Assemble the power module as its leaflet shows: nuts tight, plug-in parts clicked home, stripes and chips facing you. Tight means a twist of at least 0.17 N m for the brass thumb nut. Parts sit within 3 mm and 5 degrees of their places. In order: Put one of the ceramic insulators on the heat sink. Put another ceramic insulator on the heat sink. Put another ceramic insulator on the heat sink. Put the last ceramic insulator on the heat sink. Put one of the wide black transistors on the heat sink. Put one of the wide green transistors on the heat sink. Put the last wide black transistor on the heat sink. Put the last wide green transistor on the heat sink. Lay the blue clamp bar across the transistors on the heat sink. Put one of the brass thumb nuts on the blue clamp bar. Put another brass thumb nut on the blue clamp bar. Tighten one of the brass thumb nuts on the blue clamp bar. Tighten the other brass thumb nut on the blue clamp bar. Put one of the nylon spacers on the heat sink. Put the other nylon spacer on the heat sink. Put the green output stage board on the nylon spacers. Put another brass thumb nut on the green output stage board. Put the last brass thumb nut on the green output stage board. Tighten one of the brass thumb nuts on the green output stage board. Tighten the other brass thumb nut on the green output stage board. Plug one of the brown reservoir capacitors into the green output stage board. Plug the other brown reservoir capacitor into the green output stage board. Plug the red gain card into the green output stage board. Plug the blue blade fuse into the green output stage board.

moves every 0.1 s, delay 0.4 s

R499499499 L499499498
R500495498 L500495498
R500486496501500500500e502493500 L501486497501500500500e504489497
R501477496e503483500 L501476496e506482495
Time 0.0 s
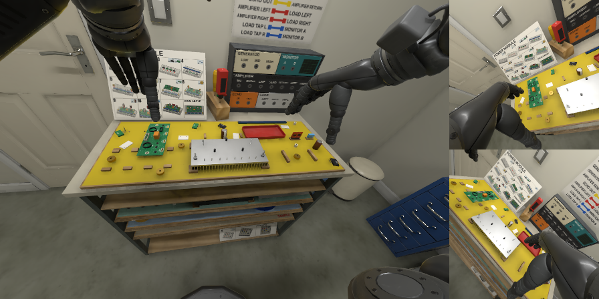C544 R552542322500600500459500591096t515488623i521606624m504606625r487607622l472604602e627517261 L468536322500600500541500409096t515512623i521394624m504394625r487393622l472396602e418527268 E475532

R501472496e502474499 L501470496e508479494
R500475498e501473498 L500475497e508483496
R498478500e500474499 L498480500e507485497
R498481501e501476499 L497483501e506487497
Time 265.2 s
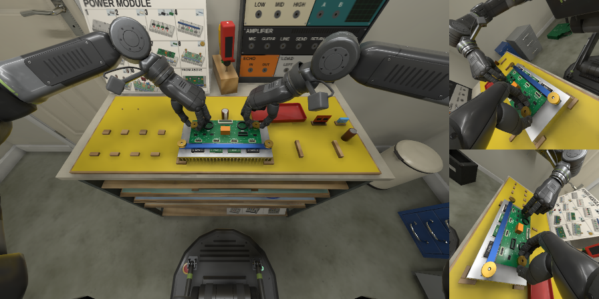C558 R525583327501600500406501535017t514531624i523563625m507563625r490543556l478542551e614531280 L478584327501600500406501535017t515469624i524438625m506436625r490457556l478458551e397541290 E500545

R499499498500547500500 L500499499501546500500e540495516
R499499498500550499500 L500499499501550500500e540484512
R499499498500554499500 L500499499501553501500t501491498e541471508
R499499498500555499500 L500499499500554501500t501489497i499504499m500504498e540462502
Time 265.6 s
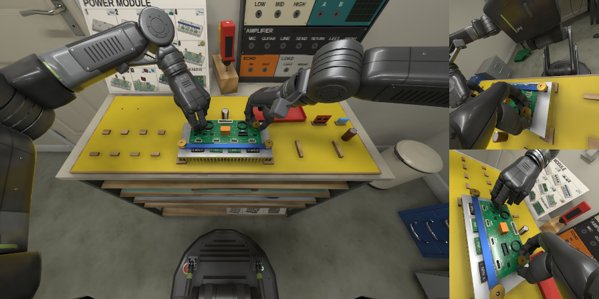C558 R525583326500600500440500580017t515532624i523564626m507564625r490543556l478542551e613523278 L478584327501600499441501581018t514470624i524438625m506437625r490457556l478458551e411542298 E500545

R499499498500550499500 L500499499500549501500t501488497m500505498e534464498
R499499498501530499500 L500498499500530501500t500488497
R499499498500511499500
R500499498500502499500 Li500505499
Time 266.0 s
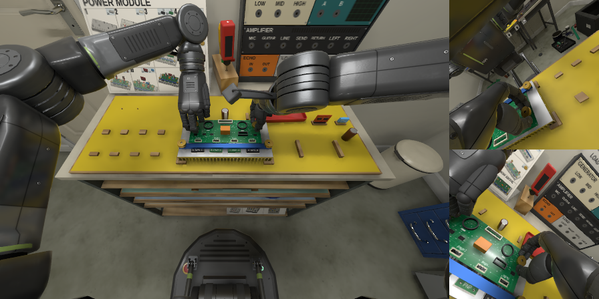C558 R525583326499600499507501600017t515531625i523564626m507563625r490543556l478542551e600517286 L478583327501600500508500600018t515470624i524438625m506437625r490457556l478458551e427535302 E500545

hold
L499499498t499491498i500504499m500504499
Rt501507498i499494498m500496499 Lt499495498i499502499m500502499
R500499499500499500500t500502500i500498500m500499500 Lt500498500i499500500m500501500
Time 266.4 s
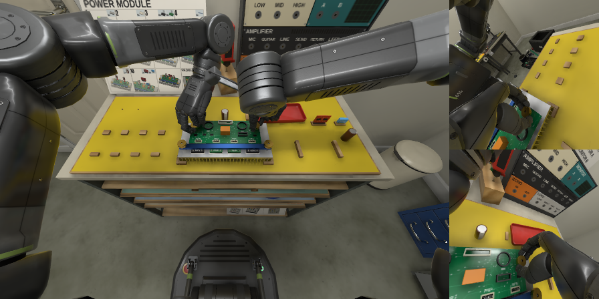C558 R525583326499600500551500586017t516531625i523564626m507563625r490543556l478542551e587514292 L479584327500600499552501586017t515470624i523438625m506437625r490457556l478458551e435526302 E500545

R500498499500498500500t500499500i500501500m500501500 L500498499500498500500t501500500i500499500m500499500
R500498499500497500500t500499500i500502500m500501500 Lt501500500i500498500m500498500
R499498499500492500500t500498500i500502500m500502500 L500498499500492499500t500501500i500497500m500498500e499497499
R499498499499473500500t500498500i500502500m500503500 L499498498501473499500t500502500i500497500m500497500
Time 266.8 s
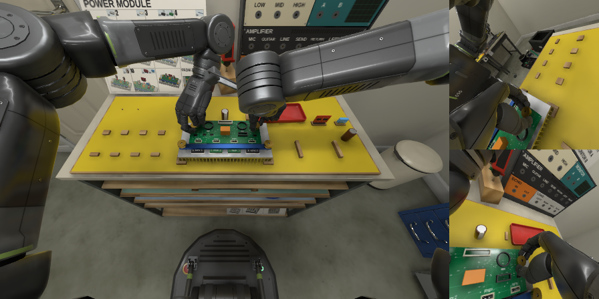C558 R525583326500600500552500586017t516531625i523564626m507563625r490543556l478542551e587514292 L479584327499600499551501586018t515471625i524438625m506437625r490457556l478458551e435526302 E500545

R500498499500454500500t500495500i500504500m500505500r500499502l500499501 L499498499501454500500t500503500i500497500m500497500e477502496
R501498499500445500500i500502500m500504500r500498504l501498503e551517476 L499499499500445500500r500501501l500501501
R501499498500446500500m500502500r500499503l501498505 L499499499500445500500i500498500m500498500r500500503l500500503
R500499499501450501500t499499500r500499506l500500504e534512477 L499498499500450499500r500501504l500501503
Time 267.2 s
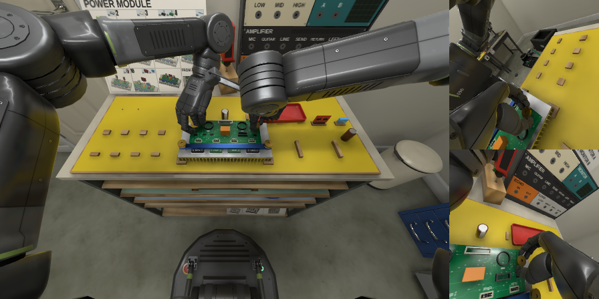C558 R525583326500600500547500589021t516529625i524566626m507565626r490543556l478542551e588514292 L479583327500600499547501588022t515472625i524436625m506435625r490457556l478458551e435526302 E500545

R499499499501455501500m500499500r500499505l500499503 L499499499500455499500r500503505l501502506e460507487
R500498500500459501500r500499505l500500502 L499498499500458499500i500499500r500502506e460515487
R500499500500459501500r500500502 L498500499500459499500r500500504l500500503
R500497501500459501500r500500502l500500502e508526502 L499498499500460499500r500499503l500500502
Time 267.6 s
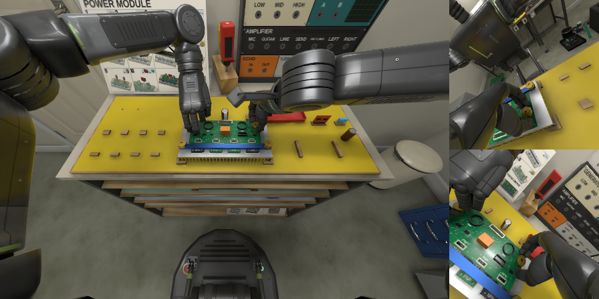C558 R525583326501600499477501597030t516525625i524569626m507570626r490541559l479540554e606521283 L478583327499600500477500597027t515475625i524433625m506432625r490457557l478459552e423526299 E500545

R500499499500458500500e502541511 L500499498500459500500r500500502
R501499499500456500500e496546516 L500499498500456500500e472486475
R501500499500454500500l501500501 L500499498501454499500r500501501
R500499500500453500500 L500498499501454499500e483473474
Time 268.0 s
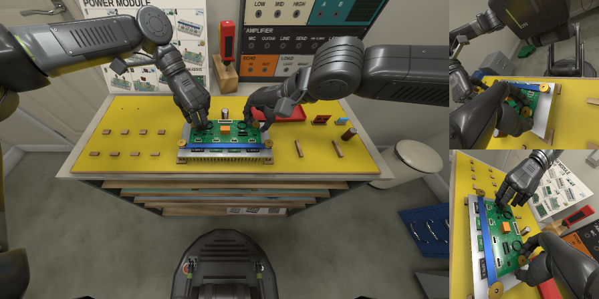C558 R525583326501600500429501571029t515524625i524569626m507569626r490540564l478539557e614525278 L478583327500600500429500570028t515475625i524432625m506432625r490460563l479461558e407529293 E500545

R499499499500455500500 L500498498500456499500
R500499499500459500500 L500498498500460499500
R500500500500467500500 L501499499500467500500e515458485
R500499500500475500500 L501498499500475500500
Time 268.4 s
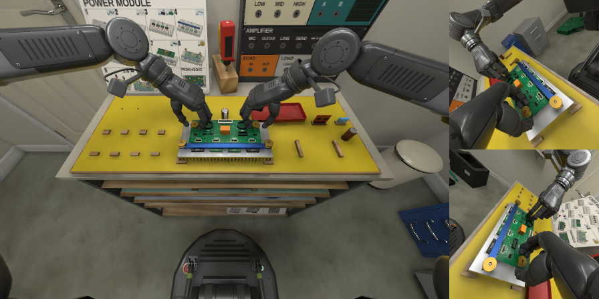C558 R525583326501600500400501508029t515524625i524569626m507569626r490540566l478539559e613541284 L478583327500600500400500507029t515475625i524432625m506432625r490460566l478461559e395523283 E500545

R501499499500478500500 L501498499500478500500
R500499499500479500500 L500499499500478500500
R500499500501479500500e481497510 L500499499500478501500e533466491
R500499500501478499500 L500499498500477501500e522481495
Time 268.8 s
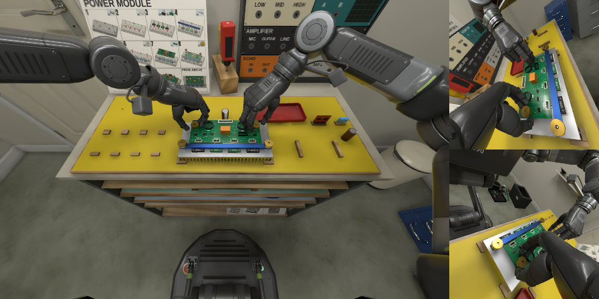C558 R525583327500600500410500456029t515524625i524569626m507569626r490540566l479539559e603545292 L479583327501600500410501456029t515475625i524432625m506432625r490460566l478461559e396508275 E500545

R500499499500476499500 L500499498500475500500e511494501
R499500499500475499500 L500499500500475499500e502504506
R499499500500475500500 L501499501501475499500e498511511
R499499499500470500500e476487508 L501500499500470500500e499516517
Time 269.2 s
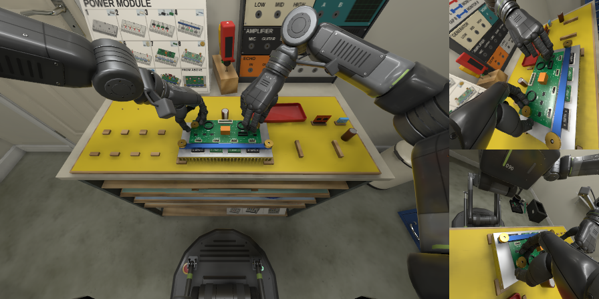C558 R525583327500600500432500427029t515524625i524569626m507569626r490540566l479539559e595545297 L478583327500600500432500427029t515475625i524432625m506432625r490460566l478461559e408492270 E500545

R500499499500459499500e469469507 L501499499500458500500e505522526
R499498499501450500500e462456504 L500498499500449500500e521517529
R499499499501444500500e460452500 L500499500500444500500
R500498500500450500500e467465498 L502498499500450501500
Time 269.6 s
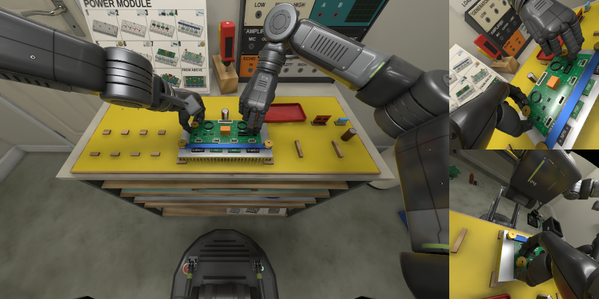C558 R525583327500600500462500407029t515524625i524569626m507569626r490540566l479539559e587544301 L479583327500600500461501408029t515475625i524432625m506432625r490460566l478461559e410492272 E500545

R501498499500471499500 L502499498500470501500
R501499499500490500500
hold
hold
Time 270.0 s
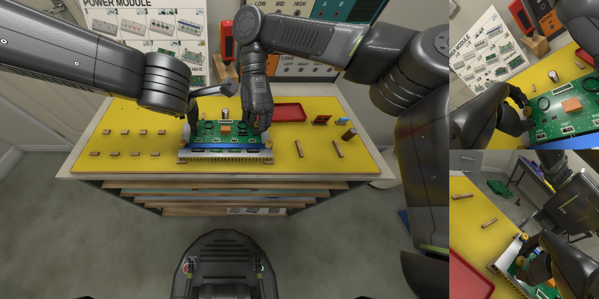C558 R525583327500600500519501402029t515524625i524569626m507569626r490540566l479539559e573528302 L479583326501600500518500402029t515475625i524432625m506432625r490460566l478461559e419497281 E500545

L500499499500500500500
hold
R499499498
hold
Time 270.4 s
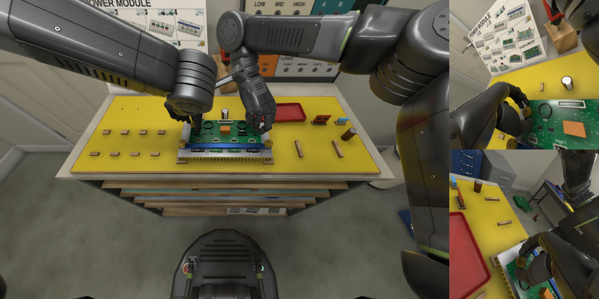C558 R525583327500600500553500415029t515524625i524569626m507569626r490540566l479539559e569524302 L479583327500600501553501415029t515475625i524432625m506432625r490460566l478461559e426496284 E500545

hold
hold
R500499499500501500500t500506500i500494500m500495500 L500499499500501500500t500495499i500502500m500504500
R500499499500502500500t500507500m500494500 L500499499500502500500t500494499i500504500m500505500
R500499499500502500500t500507500i500493500m500494500 L500499499500502500500t500494500
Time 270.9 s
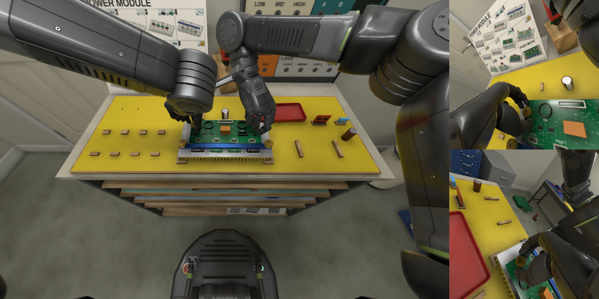C558 R525583327500600500553500415029t515524625i524569626m507569626r490540566l479539559e569524302 L479583327500600501553501415029t515475625i524432625m506432625r490460566l478461559e426496284 E500545

R501499499500506500500t500501499i500493499m500494499 L500499499500506500500i500504500m500505500
R501499499500525500500t500504499i500497499m500498499e508501499 L500499499500525500500t500502500i500504500m500505500
R501500499500545500500t501509497i499497498m500497498r500500499l500500499 L500500499500545500500t500499500i500499500m500501500
R500499499500555500500t502514496i499496498m499496498r500500497l500500497e529503494 L500500498500554500500t500494499i499500500m500501499e438528490
R500499499500554500500t503515496i499495498m499495498 L500500498500554500500t500488497i499502499m500503498r500500497l501500498
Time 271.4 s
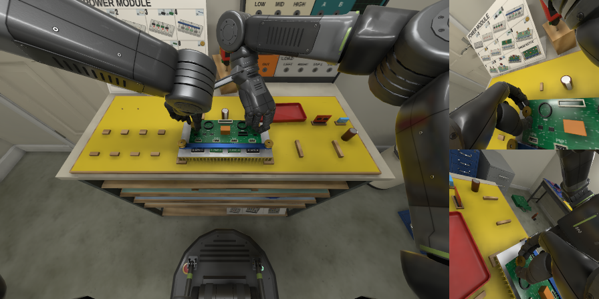C558 R525583327500600500551500414020t515529625i524564626m507564626r490540566l479539559e569525302 L479583327500600500551500414021t515471624i524435625m506436625r490460566l478461559e426496284 E500545

R500498498500549500500t503514497r500500497l501500497e536499488 L499499499501549499500t500487496i499505498m500505497
R501498497500542501500t503513497i499494499r500500497l501501498 L500498498501542499500t500489497m500505498r500500497l501499497
R501499497500538501500r500500497l501501498e533505488 L500498499500538500500t499490497i500507498m500505498r500500497
R501499498500537501500 L501498499500537500500m500506498r500500497l500500498e482524499
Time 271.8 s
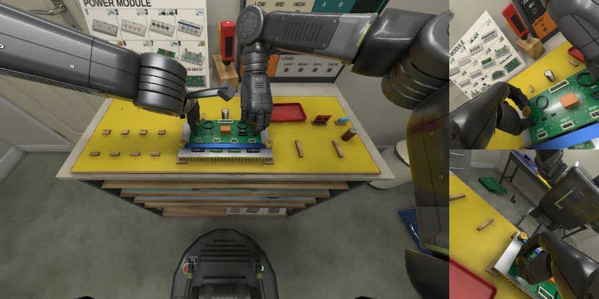C558 R525583327501600500500500400017t514530624i524562625m506562625r490540565l479539558e576526300 L479583327500600500500500400020t516470625i524435625m506437626r490460566l478461559e410502281 E500545

R501499498501536501500r500500497l500500498e532507485 L501498499501536500500r500500497l500500498e481539505
R500499497501535500500 L500499499501536499500e484549510
R500499497500537500500 L500499499500538500500t501489497i499505499r500499497l500499498e491554514
R500499498500541500500r499501498l500501498 L500499498500542500500e502549518
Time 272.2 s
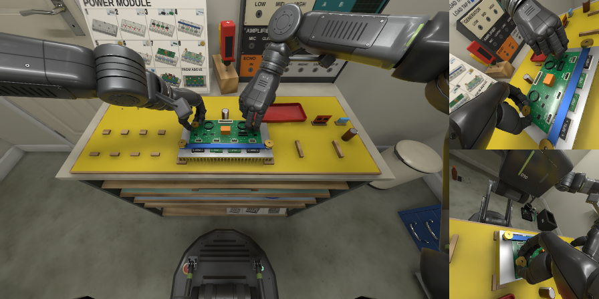C558 R525583327501600500445500416016t514530625i524561625m506562625r490540561l479540555e591526295 L479583326500600500445500416017t516468624i523435625m506437625r490460563l479460556e395511276 E500545

R500499498501544500500 L499499498500545500500
R501499497501545500500 L500499498500546500500r500499498l500499498
R500499497501545501500r500501499l500501499 L500499498500546500500
R500499497501540501500e495460480 L500499498500542500500e527508522
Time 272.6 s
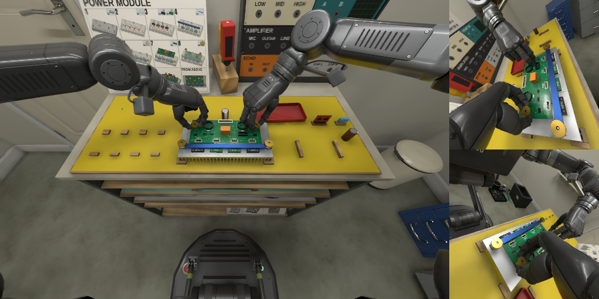C558 R525583326501600500407501462016t514530625i524561626m506562625r491540559l479540553e603526288 L479583327500600500408500461017t515469624i524436625m506438625r490460559l479460554e389529279 E500545

R499499497501531500500 L500499498500532500500r499499499
R499499497500525499500t505512497i498494498r500502499 L500499498500525500500
R499500497500523499500 L499499498501523501500
R499500498501523499500 L499499498501523501500
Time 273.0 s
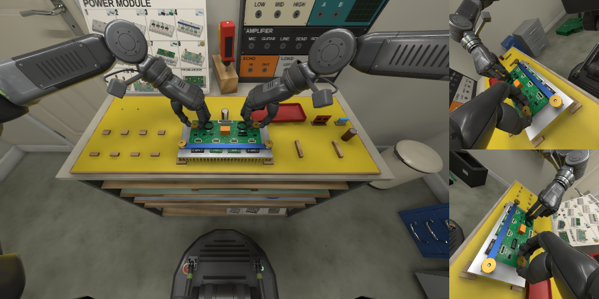C558 R525583326501600499402501518016t514531624i524562626m506562625r490541557l479541551e610516278 L478583327501600500401501517017t515468624i524436625m506437625r490459557l478459552e395541288 E500545

R499499497501522499500e467468492 L499499498501523501500e521498511
R499499497500523499500e478483496 L499499498500524501500
R500500498500524500500e489495502 L500499499500525501500
R499500498501525499500e496503507 L500499499501525501500
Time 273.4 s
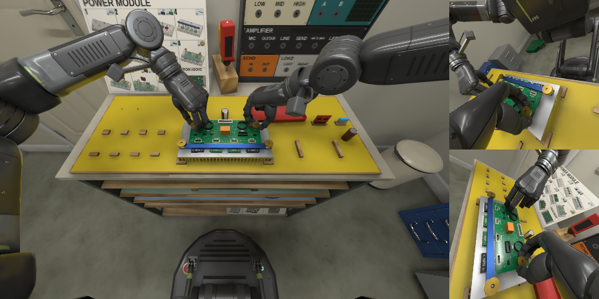C558 R525583326500600499422500563016t514531625i524562626m506562625r490543556l478542551e601499272 L478583327502600499422502562017t515469624i524436625m506438625r490458556l478458551e404542294 E500545

R499499498501525499500e501510512 L499499499501525501500
R499500498500533499500e500517520 L499499499501533502500e529490509
R499500499500545499500e492524531 L500500499501546501500e537472508
R499500499500554499500e474519533 L500499499501554501500e542458504
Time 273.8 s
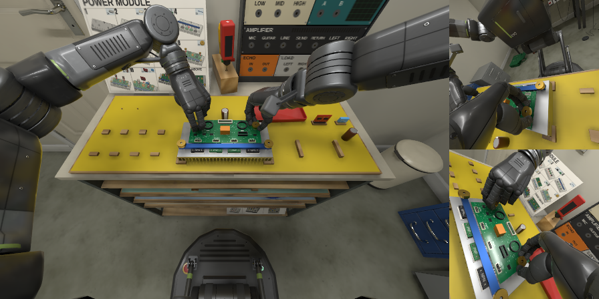C558 R525583326499600499447500585016t514531624i524562626m506563625r490543556l478542551e592490269 L478583327502600499447502585017t515469624i524436625m506438625r490458556l478458551e413542298 E500545

R499500499500558499500 L499499499501557501500e540459500
R499499498500543499500 L498499499501543501500e527473498
R498499498501521498500 L498499499501522501500m500503499r500499500
Rt502511496i498491497
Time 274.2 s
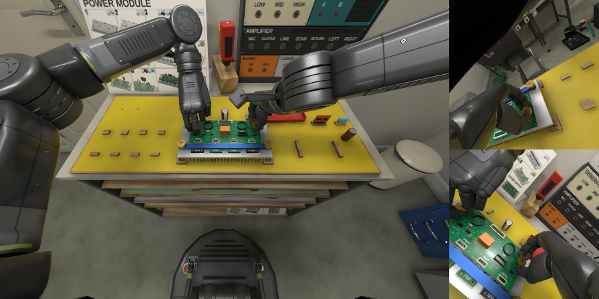C558 R524583326499600499494501600016t515531625i524563626m506563625r490543556l478542551e592496277 L479584327501600499494501600017t516469624i524437625m506439625r490458556l478458551e424537302 E500545

hold
Rt501510497i499492497
Rt501505499i499496499m500498499 L498499500501499501500t500495499i500502500m500502500
R499499499499498500500t500500501i500501500m500501500 L499499499501498501500t500501500i500499500m500500499
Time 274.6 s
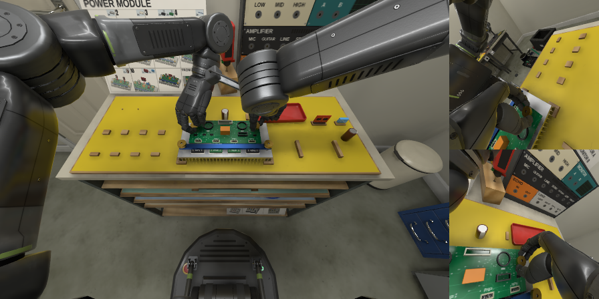C558 R524583326499600500551500586016t516532625i524563626m506562625r490543556l478542551e578496284 L479584327501600498551501586017t516469624i524436625m506439625r490458556l478458551e435526302 E500545

R499498499499497500500t500499500 L499498499501497500500m500499500
R500498499500497500500t500498500i500502500m500501500 L499498500501497500500t500502500i500498500m500498500
R500498499501483499500t501498500i500502500m500502500 L498498500500484500500t500502500i500498500m500497500
R500498499500462500500t500497500i500503500m500503500 L498499499500462500500t500503500i500496500m500497500e484502498
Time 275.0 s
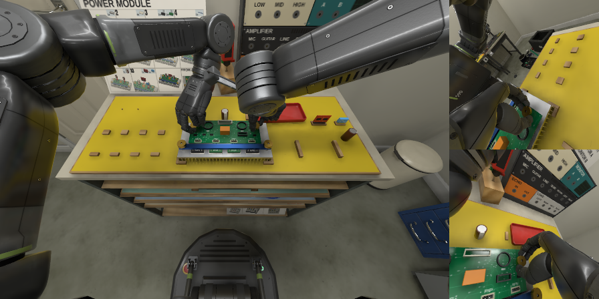C558 R524583326500600500552500586017t515531624i524563626m506563625r490543556l478542551e577496284 L479584327500600499551501586018t516470624i524436625m506438625r490457556l478458551e435526302 E500545

R500499499500448500500t500496500i500504500m500505500r500499502l500499501 L499499499500448500500i500498500m500497500
R501499499500444500500m501504500r500498506l501498505e554521484 L500498499500444500500t500502500m500497500r500501501l500501501e465500492
R501499499501448500500i500501500m501502500r500498504l500498504 L500498499500448500500r500500503l500500503
R500498499501456501500m501500500r500497504l501498506 L499498498500455499500r500501504l500501503
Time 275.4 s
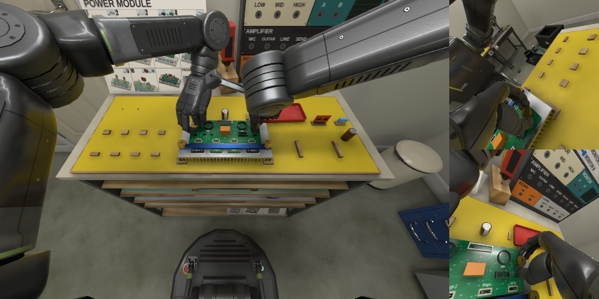C558 R524583326500600500535500594022t516529625i524566626m505566625r490543556l478542551e581497283 L479583327500600499536501593023t516473625i524434625m506435625r490457556l478458551e434526302 E500545

R500499499500462501500m500499500r500498504l500499504 L499499498500462499500t499501500r500503504l501503504e465506488
R500499500500464500500l501500504 L499499499500465499500i500499500r500502506l501502505e466512488
R500499500500464500500l500500502e520537505 L499499499500464499500l500500503
R500499499500464500500r500501502e521551510 L499498499501464500500l500499503
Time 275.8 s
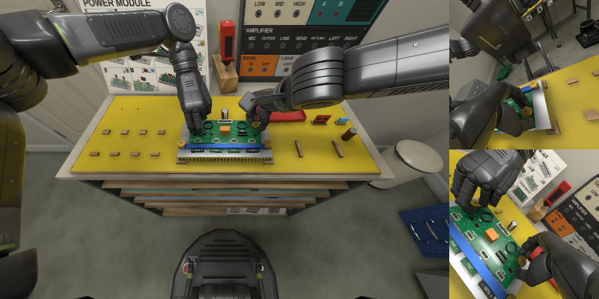C558 R524583326501600499469501595029t515526625i524569626m506570625r490541560l479540554e601504277 L478583327499600499469500595027t516475625i524432625m506432625r490458557l478459552e421526299 E500545

R501500499500464500500e514555513 L500499499500464500500r500500502
R501499499501460500500e502555518 L500498498500461499500
R501500499500454500500e492551522 L499500498500455500500l501501501
R501500499500453500500 L499499498501454500500m501499500
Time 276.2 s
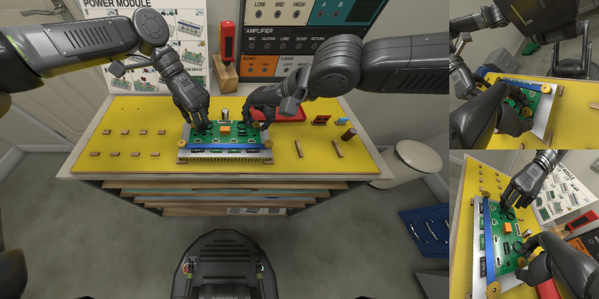C558 R524583326501600499420501560028t515525624i524569626m506569625r490539564l479539559e611514276 L478583327500600500420501560029t515475625i524431625m506432625r490460564l478461558e407528293 E500545

R499498499500455501500 L500498499501455499500
R499499500500457500500 L501498498500457499500
R500499500500464500500 L501498499500465499500e512458483
R500499500500472500500 L501498499500473500500
